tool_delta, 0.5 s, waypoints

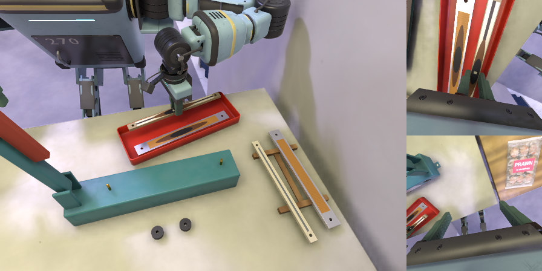R -457 394 374, 0 100 0, -100 0 -8, 110. L -57 568 534, 0 100 0, -49 0 87, 19. Base. Camera 636, 3 79 61, 100 -4 0

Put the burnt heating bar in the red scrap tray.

R500500500 L500499535500500500495 B500500500
